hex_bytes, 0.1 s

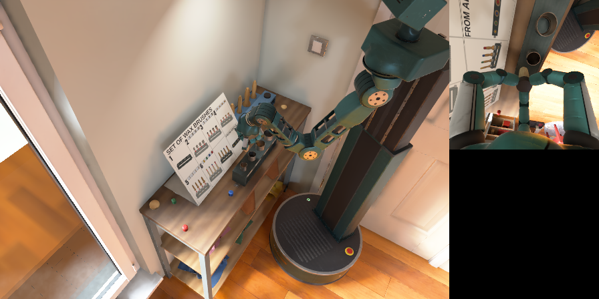R 103 1056 911, 0 100 1, 69 1 -72, 20, tips 0 -18 135, 16 9 135, -16 9 135. Base. Camera 1233, 1 77 64, 100 -1 0

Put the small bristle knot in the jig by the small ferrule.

76D8508098037FD79EF69800800800800800800800800800800800800
